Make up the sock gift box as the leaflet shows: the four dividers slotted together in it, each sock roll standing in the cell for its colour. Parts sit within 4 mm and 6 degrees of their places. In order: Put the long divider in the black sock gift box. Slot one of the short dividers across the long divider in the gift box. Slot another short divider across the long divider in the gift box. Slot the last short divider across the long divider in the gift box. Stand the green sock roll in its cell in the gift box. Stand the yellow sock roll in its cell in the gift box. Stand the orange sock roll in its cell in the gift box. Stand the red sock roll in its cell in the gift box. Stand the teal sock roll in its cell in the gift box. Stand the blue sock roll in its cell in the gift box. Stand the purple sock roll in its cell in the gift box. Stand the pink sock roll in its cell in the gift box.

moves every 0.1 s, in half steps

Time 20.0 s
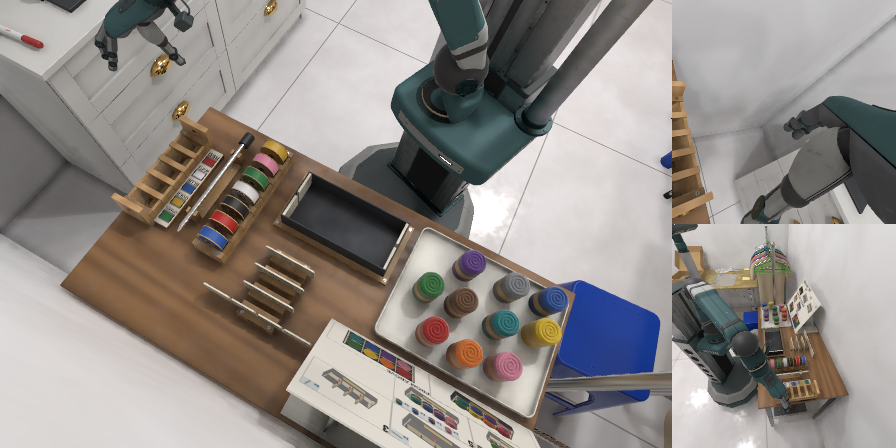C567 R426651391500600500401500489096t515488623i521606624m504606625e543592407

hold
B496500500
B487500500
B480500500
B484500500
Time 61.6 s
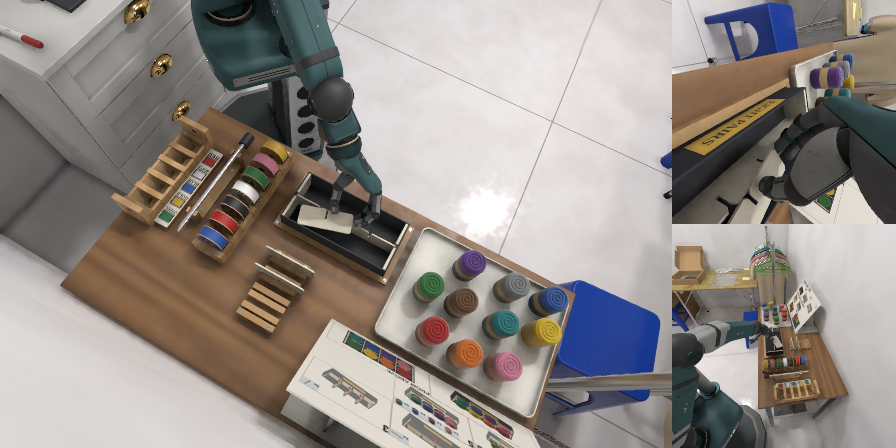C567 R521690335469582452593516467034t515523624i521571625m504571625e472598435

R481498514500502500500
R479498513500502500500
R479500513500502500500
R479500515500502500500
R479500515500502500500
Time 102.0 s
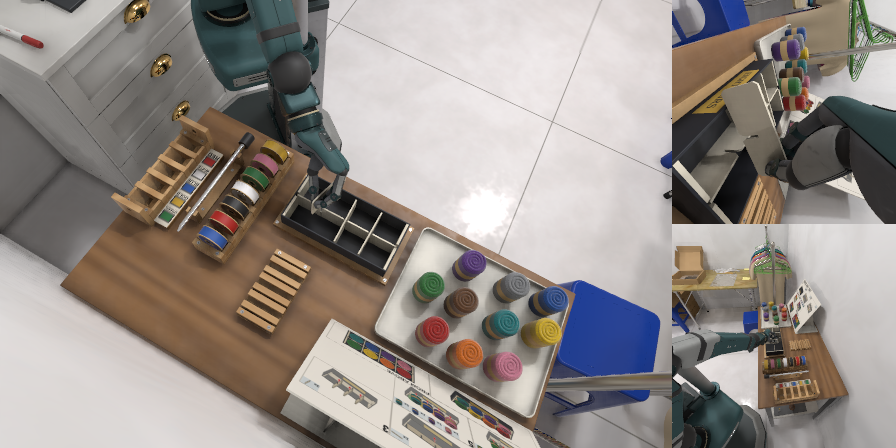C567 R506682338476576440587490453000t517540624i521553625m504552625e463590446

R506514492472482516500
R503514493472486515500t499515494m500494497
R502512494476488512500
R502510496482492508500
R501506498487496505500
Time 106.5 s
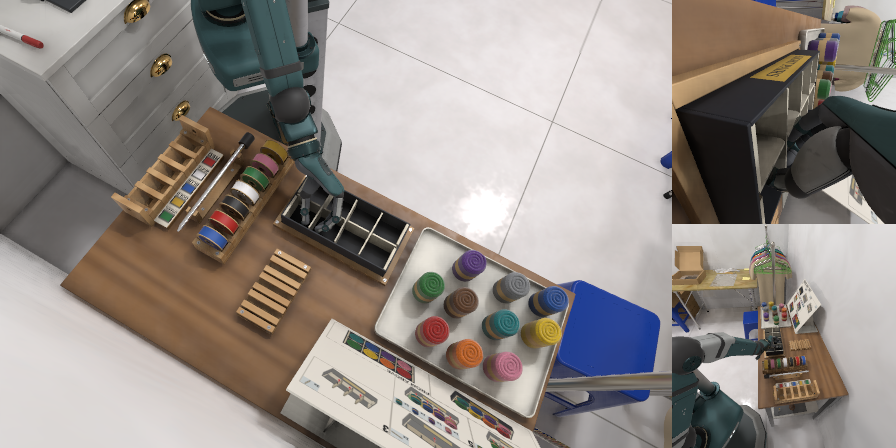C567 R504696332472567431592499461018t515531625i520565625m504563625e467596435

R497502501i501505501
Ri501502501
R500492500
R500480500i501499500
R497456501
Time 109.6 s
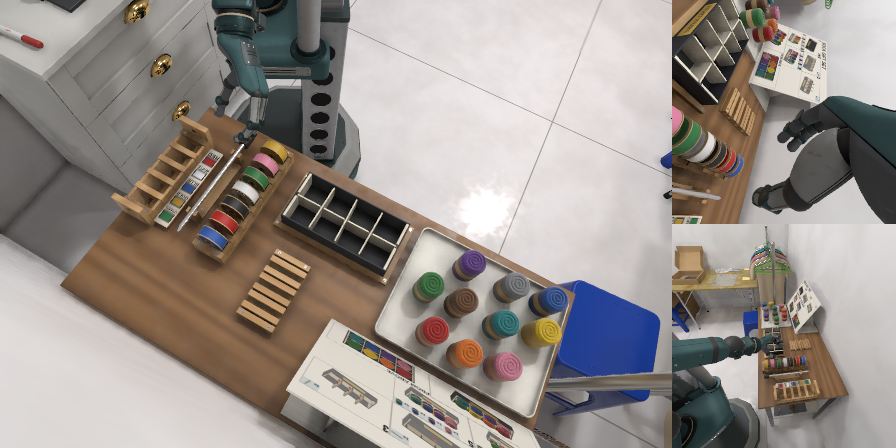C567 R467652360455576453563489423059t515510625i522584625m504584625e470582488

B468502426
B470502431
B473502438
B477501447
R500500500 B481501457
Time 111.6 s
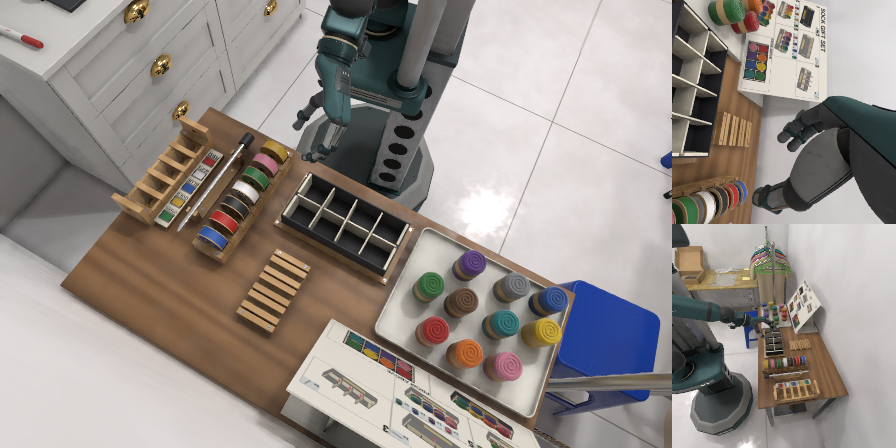C567 R500652352442576470534489406059t515510625i522584625m504584625e545582472

B465500500
B477500500
B489500500
B497500505
B500500514
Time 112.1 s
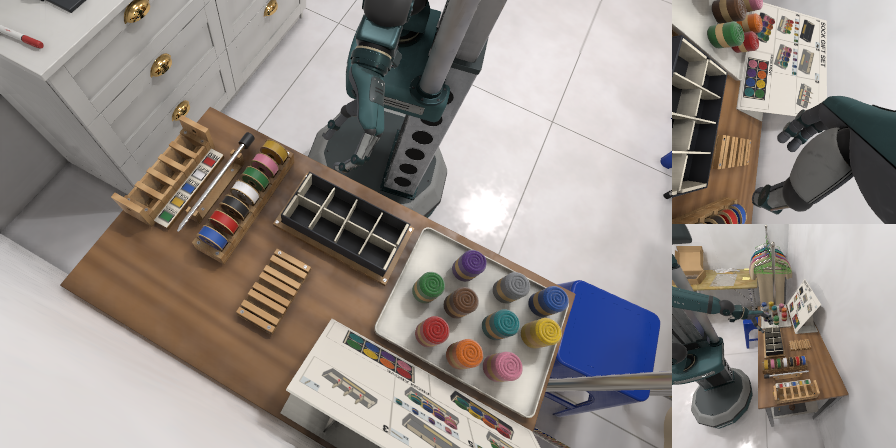C567 R513652348442576470534489407059t515510625i522584625m504584625e556582469

B501500526
R503498499 B501500538
B500500549
R503500499 B500500559
B500500566
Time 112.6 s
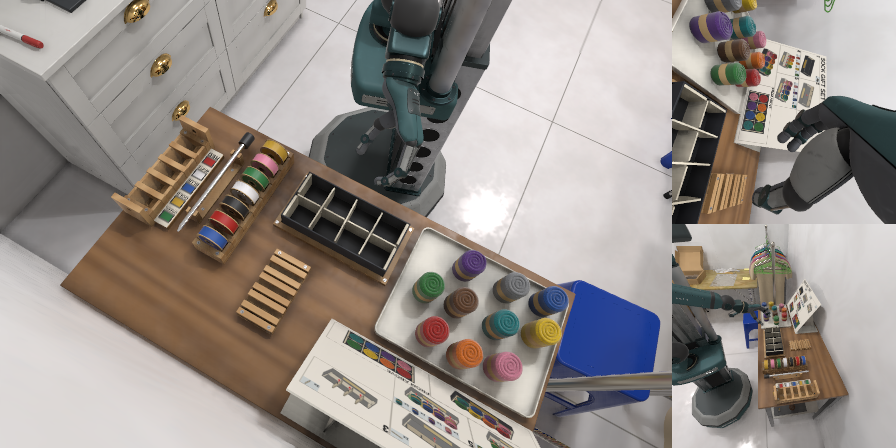C567 R532652341448576461548489413059t515510625i522584625m504584625e555582467

B500500572
B500500576
R502500501 B500500577
B500500577
B500500574
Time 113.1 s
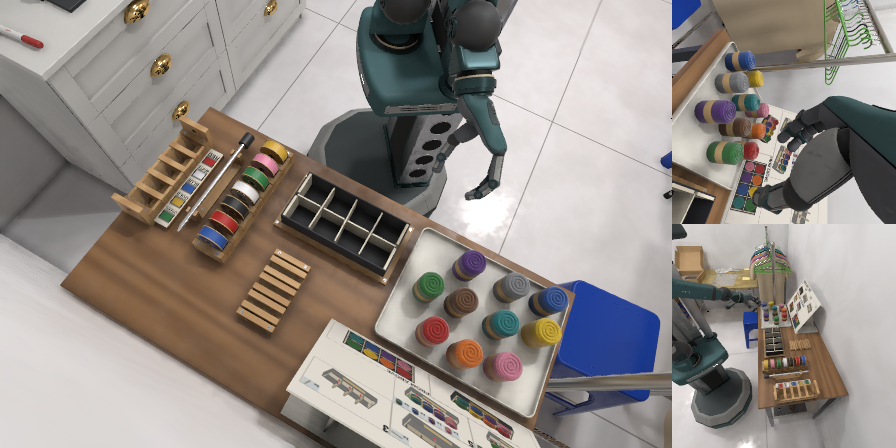C567 R568652335461576448571489430059t515510625i522584625m504584625e555582462

B500500570
B500500564
B500500556
B500500546
B500500536
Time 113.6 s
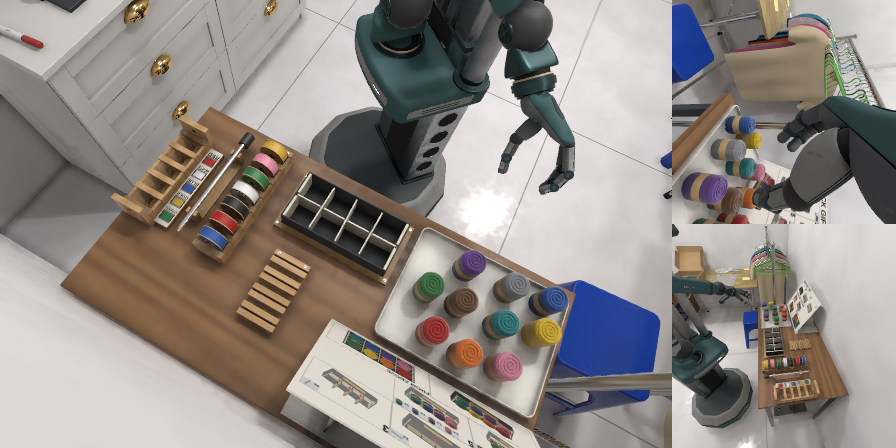C567 R597652338473576441585489448059t515510625i522584625m504584625e555582459

R498500499 B500500524
B500500511
R498500499
hold
hold
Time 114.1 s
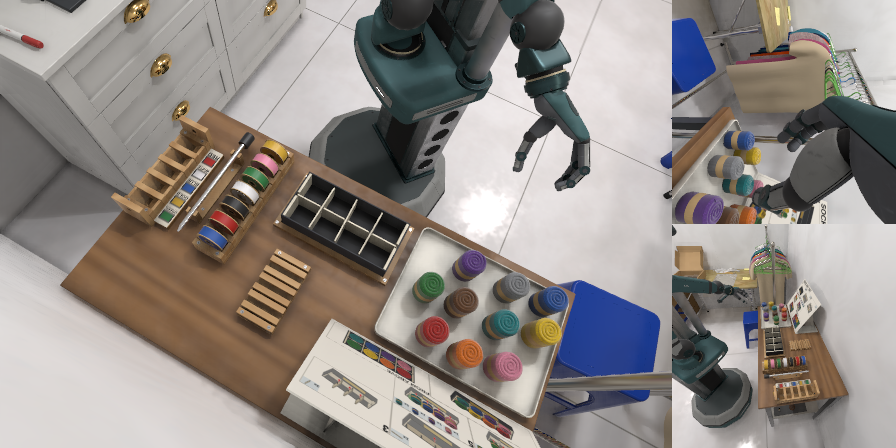C567 R602652339476576440587489452059t515510625i522584625m504584625e555582458

R492504493503504499500 B500500500
R483508482505508498500
R470516464510514496500
R456522449516522493500
R444526436516526492500
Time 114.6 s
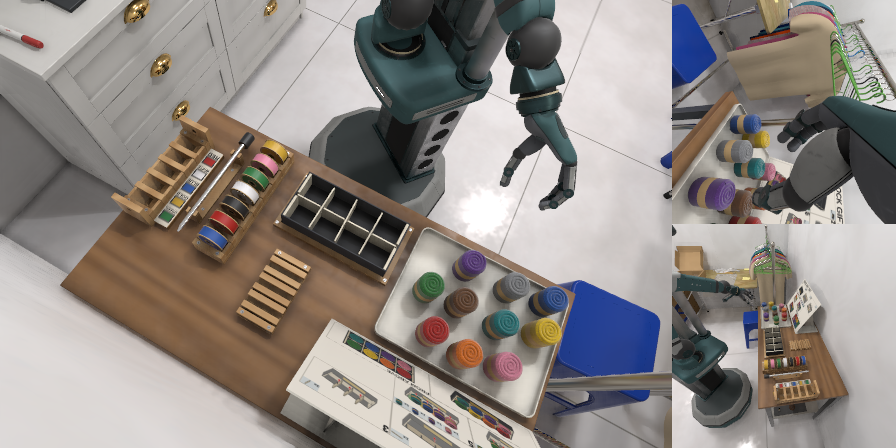C567 R595656330472582451579491440059t515510625i522584625m504584625e558583452

R437530431517530490500
R434530430518532488500
R433530427518532488500
R432532429518532488500
R432532429516532487500
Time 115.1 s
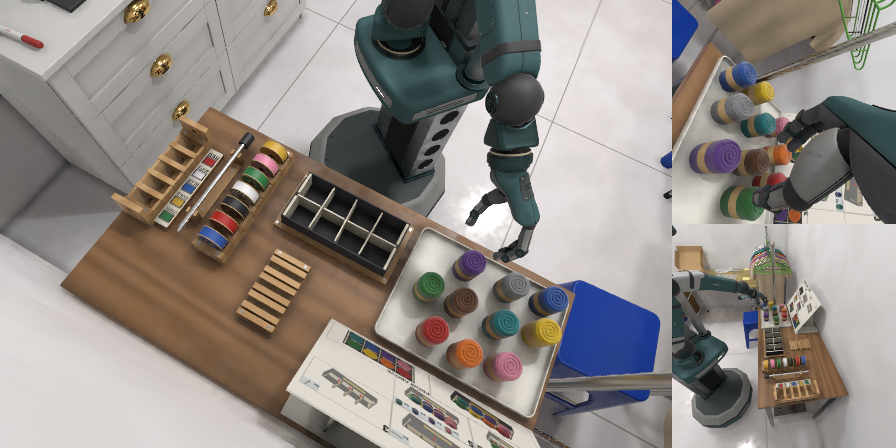C567 R580664314471592473560495420059t515510625i522584625m504584625e560587431

R432530429514532486500
R433532431512530486500
R442540442509526489500
R454548455506522490500
R473542476502512494500
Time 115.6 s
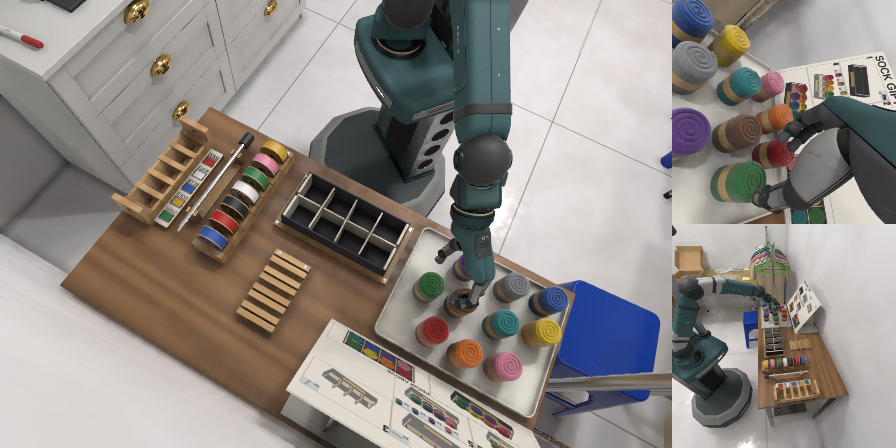C567 R564676297477597492535500406059t515510625i522584625m504584625e558595412

R489532491
R497516501
R499506502500500500500
hold
hold
R490504504500502500500
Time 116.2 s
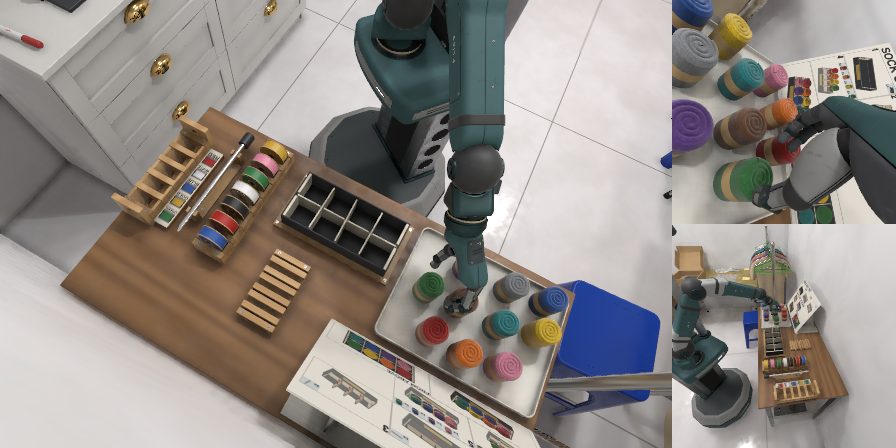C567 R564679297477597492535500406059t515510625i522584625m504584625e558597410

R484512508
R487526505
R494540504
R497538501500500500500
R499528502t500508500i499494500m500494500
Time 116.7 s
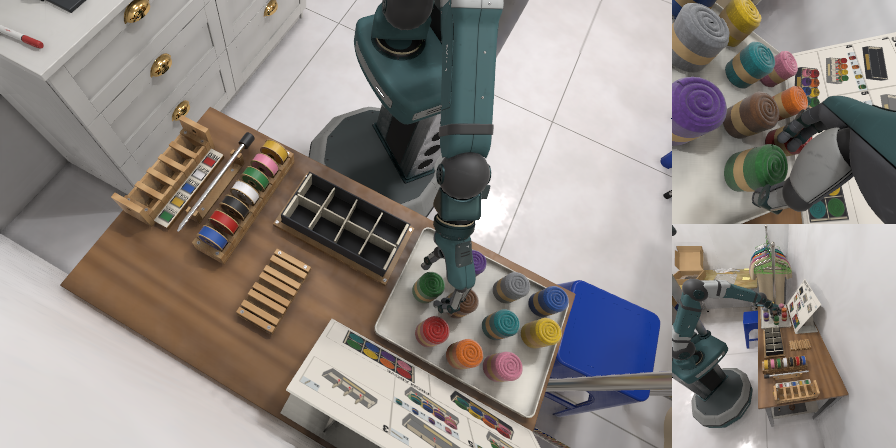C567 R561687298477597492534500406059t515510625i522584625m504584625e557598408

R500514500t500513500i499488500m500488500
R500506500i500488500m500488500
Rt500502500i500499500m501500500
Rt500507498i500498499m501502499
Rt501513498i500495499m500500499
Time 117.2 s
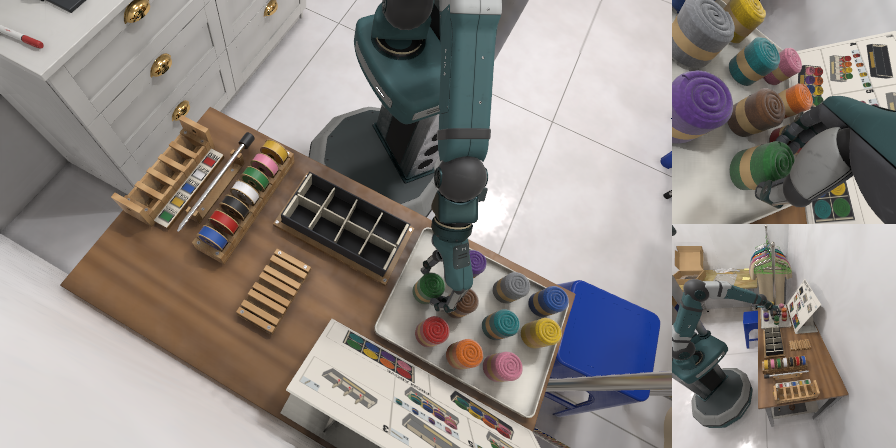C567 R561689298477597492534500406046t515516625i521577626m504576626e557598408

Rt501513498i500493499m500497499
R500498500t501513498i500490499m500494499
R500488500
R500474500
R500448500
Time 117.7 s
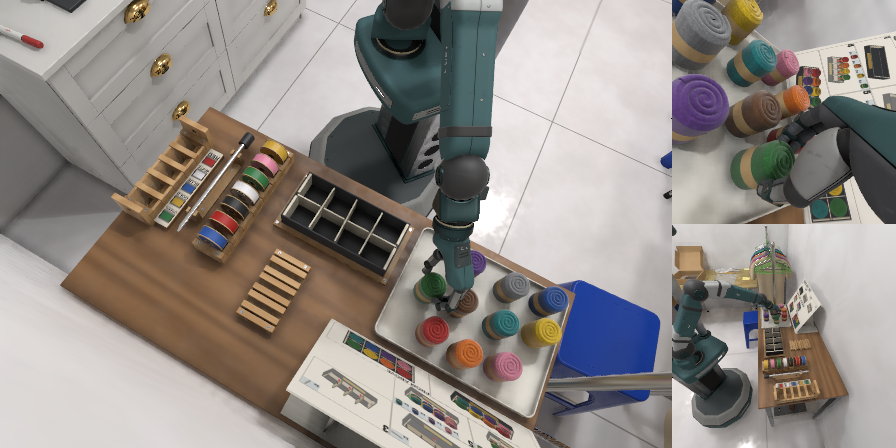C567 R561686298477597492534500406044t515519624i522577625m504577625e557598409

R500424500
R497404503
R488400508500502500500
R460426525500508500500
R431458543500514500500
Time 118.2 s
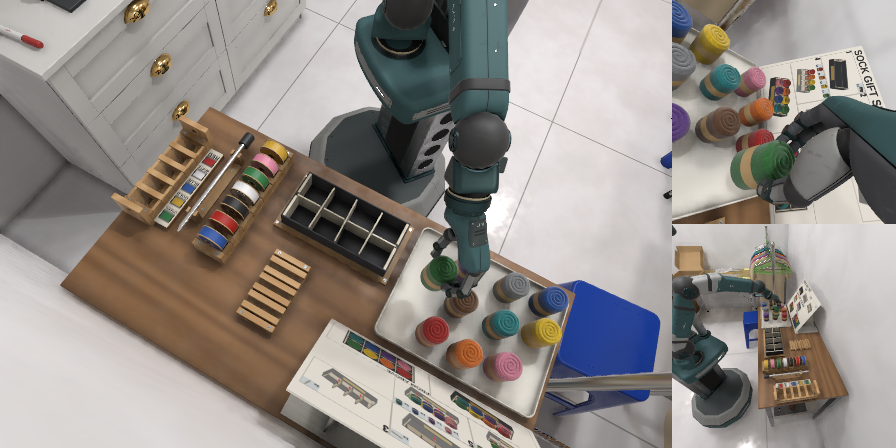C567 R557664300477597492532500405044t515518624i522577625m504576625e556593417

R413482555500516500500
R407496559500518500500
R405500558502520501500
R403500557502520501500
R402500559502520501500t502513497
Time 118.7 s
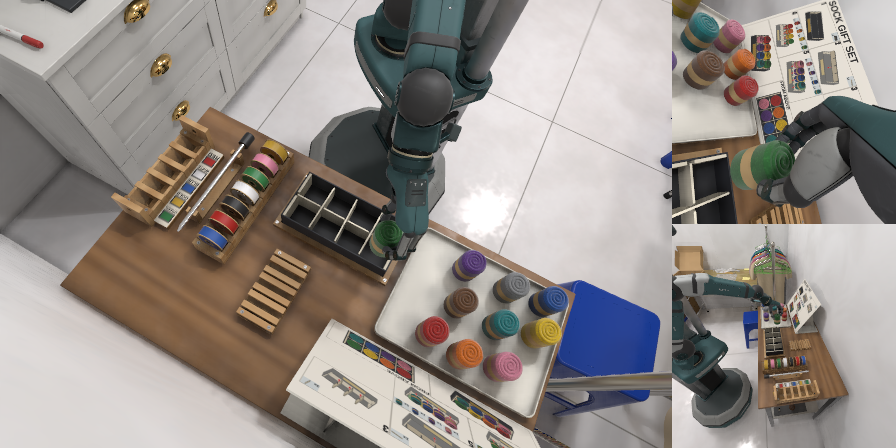C567 R534662315476597496515500401044t515518624i522577625m504576625e551587430

R401502561500522500500
R402502559500522500500
R400500559502522501500
R400504559502522501500
R407512557502522501500
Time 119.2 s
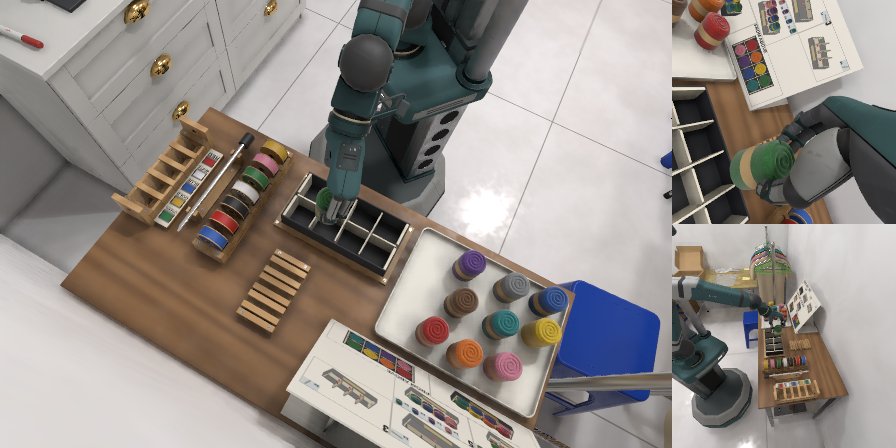C567 R511662329476597501497500400044t516518624i522577625m504576625e549585438

R434538540500516500500
R461562521
R481556509501502503500
R491536505
R497516503
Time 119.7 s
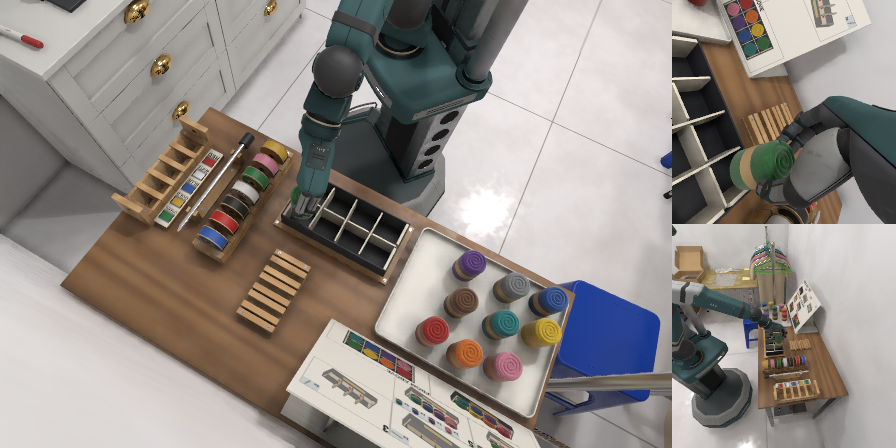C567 R499674336476597503487500401044t516518624i522577625m504576625e546585437

hold
hold
hold
R501506503500502500500
R500514504501502498500
R500520504
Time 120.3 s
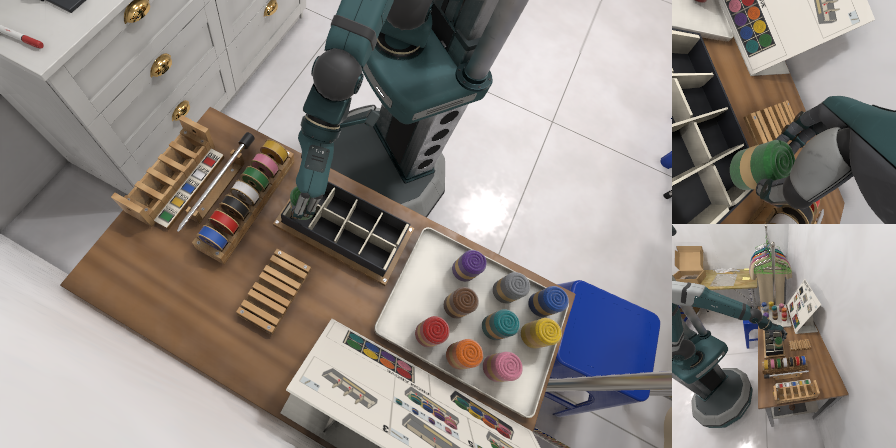C567 R499676337476597504487500401044t516518624i522577625m504576625e546586436

R499522502
R500524500
R500530500
R500536500
R500538500
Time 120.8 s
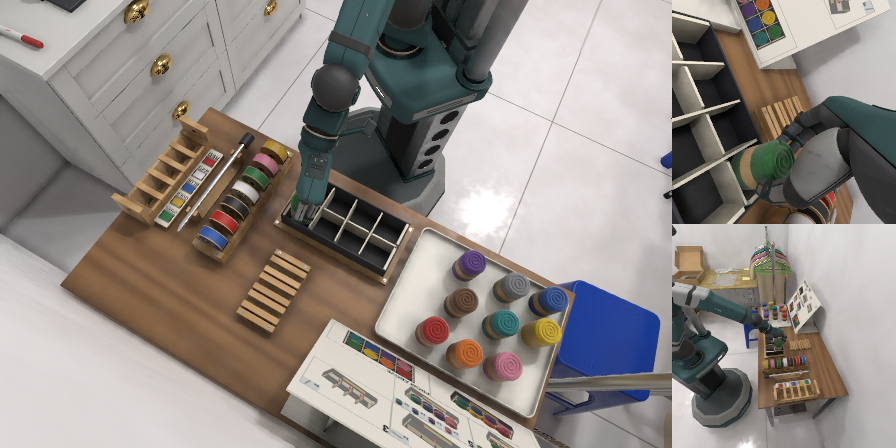C567 R499684337476597504487501401044t516518624i522577625m504576625e544587433

R500530500
R500520500t500510499i499493499m500497499
R500512500t500503500i500497500m500499500
R500504500t500499500i500501500m500501500
Rt500497500i500504500m500504500
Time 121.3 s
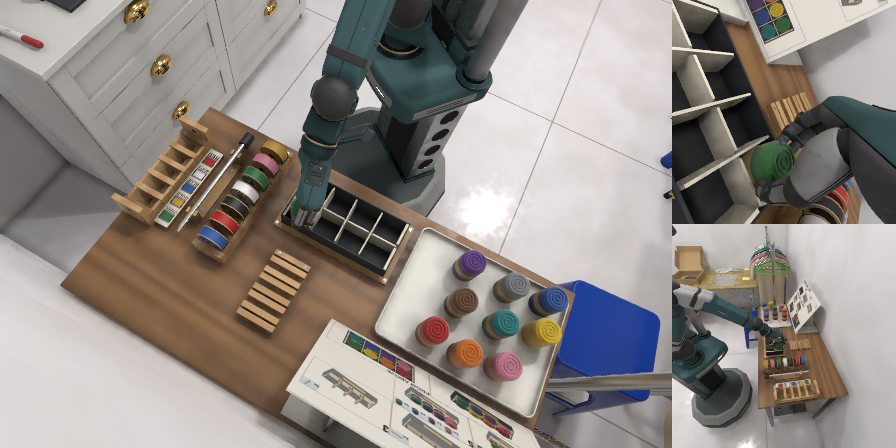C567 R499689337476597504487501401045t516517624i521577626m504577625e543588430

Rt500496500i500505500m500505500
hold
R500500500
R500498500t500498500
R500490500
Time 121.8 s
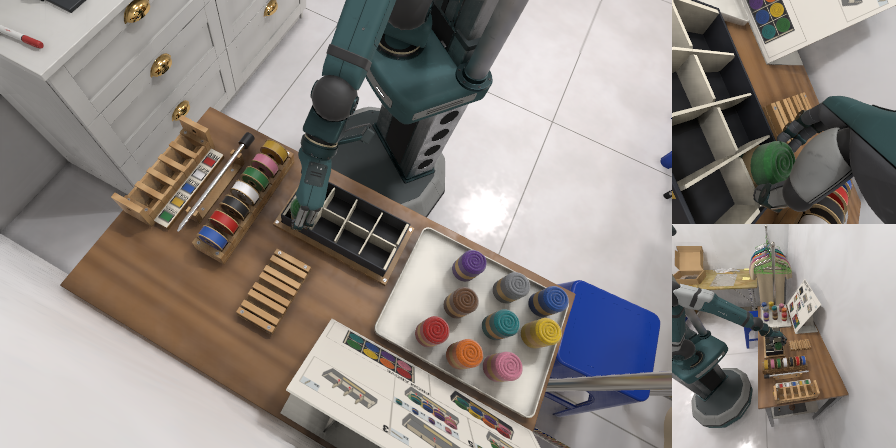C567 R499689337476597504487501401054t516513624i522582626m504581625e543588430

R500474500
R502452501
R508434497500498500500t500498500i500502500m500503500
R533434483501488503500
R560448469500478504500m500502500
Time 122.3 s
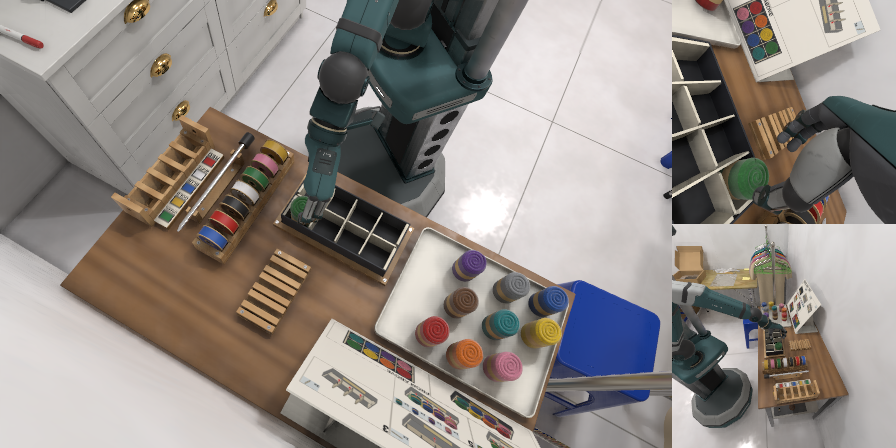C567 R504675335475597502493500400058t516511624i522584626m504584625e546586436

R580470457500474506500
R591490453500470506500
R597500449500468506500
R600502450500470506500
R600502450498470506500
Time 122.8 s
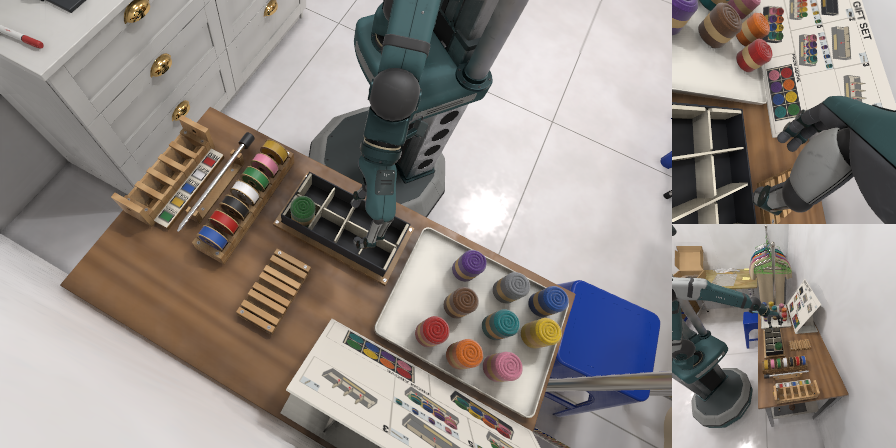C567 R527672322469595494520501402059t516510624i522584626m504584625e550586433

R600502450497470507500
R600502450498472506500
R600502450498472506500
R600502450495472507500
R600502450495474507500
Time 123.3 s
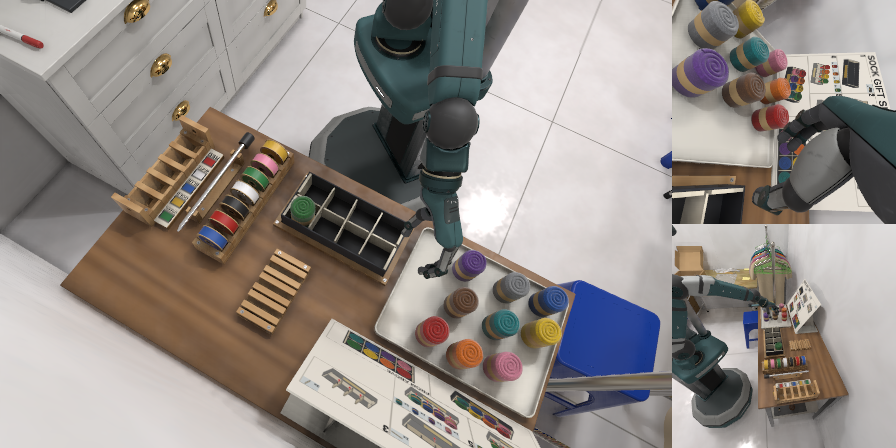C567 R553672309465592483545501411059t516510624i522584626m504584625e555589425

R600500452496474505500
R600502452496476505500
R598502451494476504500
R598502451493476506500
R598502451494478504500
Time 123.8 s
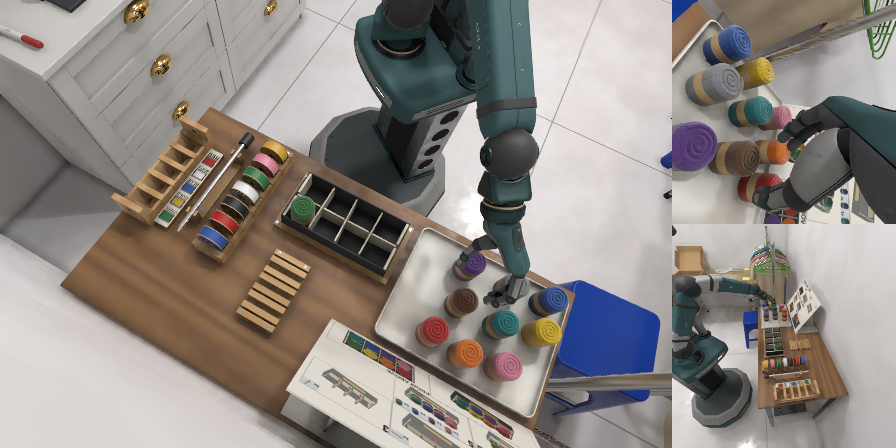C567 R578672295465589472564501423059t516510624i522584626m504584625e562595414

R598500451494478504500
R597500453494480504500
R597502453494480504500
R597502453494480504500
R593504454492482503500
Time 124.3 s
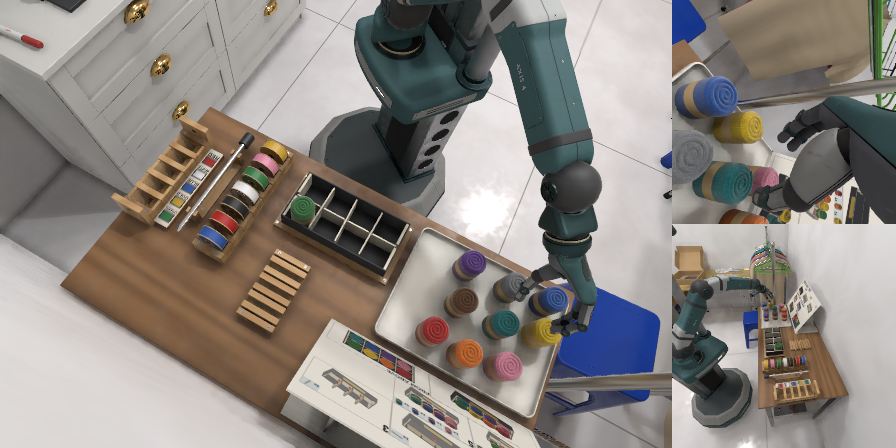C567 R604673282467586462577501436059t516510624i522584626m504584625e571605402

R576516462492486503500
R557530472495488502500
R532532485
R510528496
R501514503
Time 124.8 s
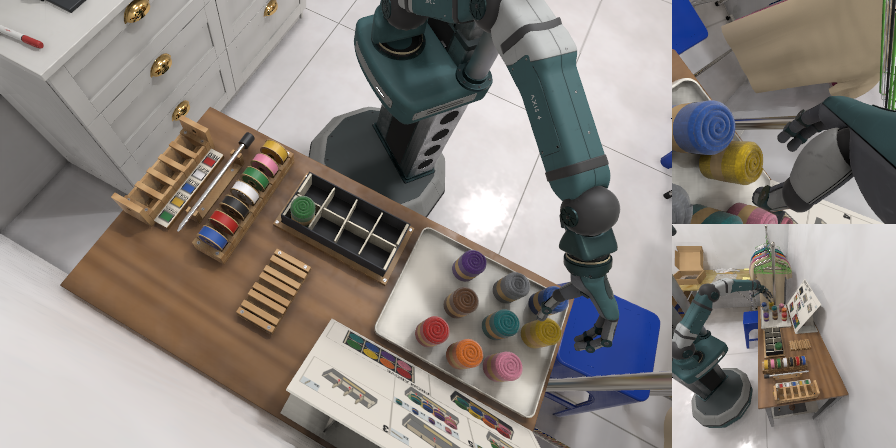C567 R614679277469585457581500441059t516510624i522584626m504584625e577613395

hold
R502500501
hold
R500502500
R499510502
R497520501
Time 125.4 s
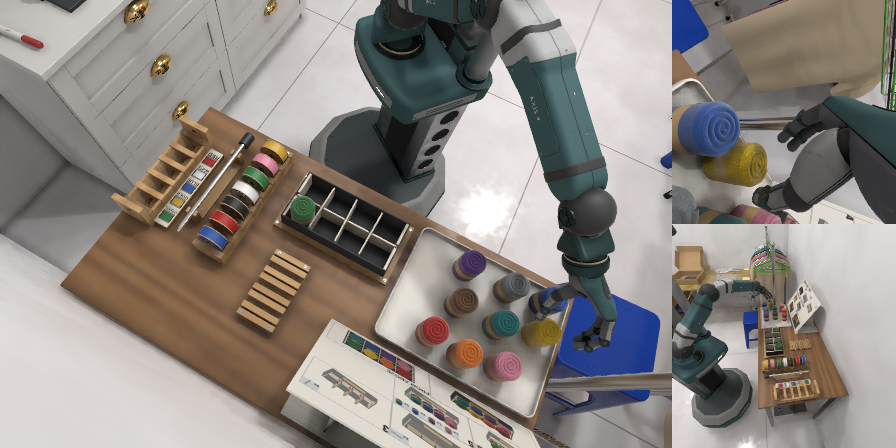C567 R614681277469585457581500441059t516510624i522584626m504584625e577614395

R498530499
R500536500
R499532502
R499524502t500507500i500495500m500494500
R500514500t500513500i500488500m500488500
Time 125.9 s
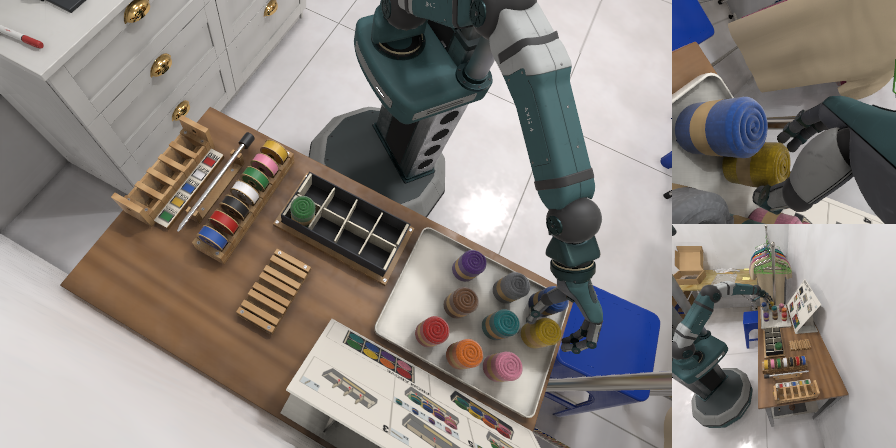C567 R614689277469585457581500441053t516513624i522582626m504581625e578616393

Rm500488500
Rt500501500i500499500m500499500
Rt500505499i499498499
Rt500511498i499496499m500500499
Rt501513498i499493499m500497499
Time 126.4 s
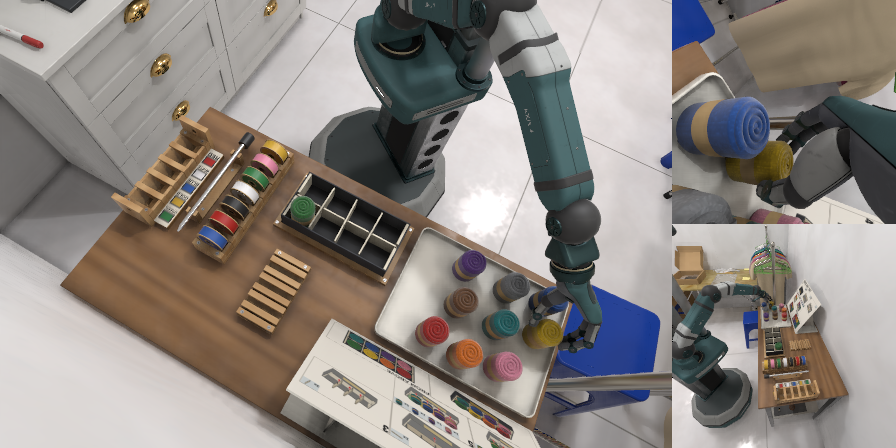C567 R614689277469585457581500441045t515518624i521578625m504578625e578616393

Rt501513498i500490499m500494499
R500488500
R499474502
R499450502t501513498
R499428502
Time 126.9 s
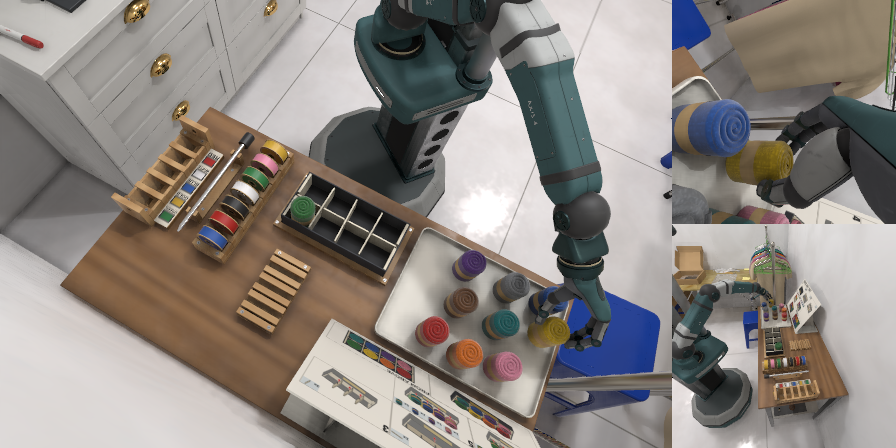C567 R614682277469585457581500441044t515518624i521577626m504576625e577614395

R497408501
R491402505
R465422518500504500500
R434452535500508500500
R415478545500510500500
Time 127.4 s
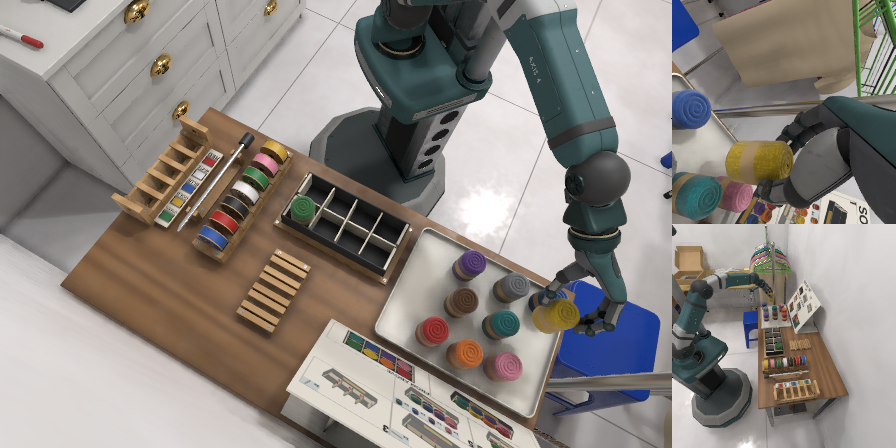C567 R604662282467585458579499438044t515518624i521577626m504576625e573605402

R409492549500512500500
R406500550502514501500
R404500549502514501500
R404500549502514501500
R404500549502516501500
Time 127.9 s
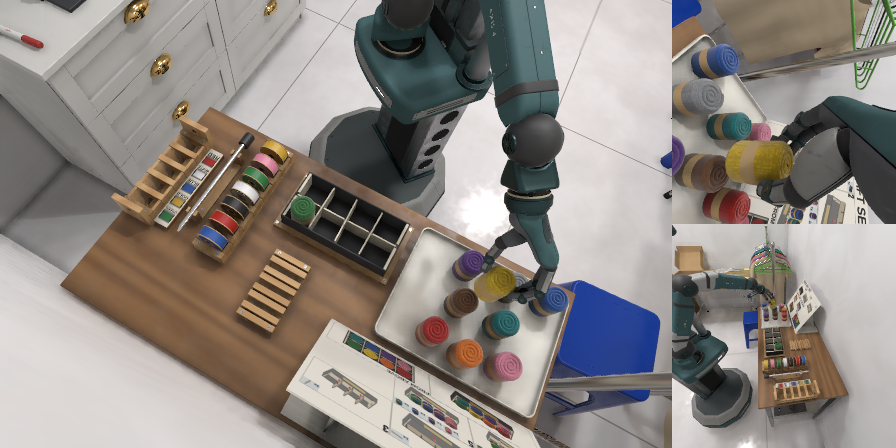C567 R579662296462585462570500429044t515518624i521577626m504576625e563593416

R402500549502516501500
R402500549500516500500
R402500549500518500500
R402500549502518501500
R402500549502518501500
